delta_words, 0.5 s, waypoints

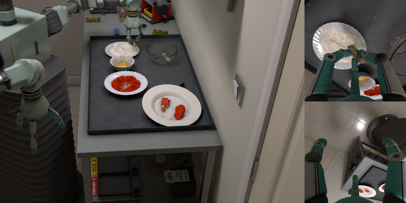R -348 879 1017, 0 100 0, -6 0 100, 142, tips 0 -82 147, 71 41 147, -71 41 147. L -74 1028 1981, 0 100 -1, 100 0 10, 17, tips 0 17 147, 16 -10 146, -11 -8 147. Base. Camera 1108, 2 59 81, 100 -3 0

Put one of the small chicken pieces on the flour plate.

R right 0 tipaway 0t500499500 L left 13 down 52 away 10 tipaway 0 close 15t500495498i496503498m505504497 B500500500
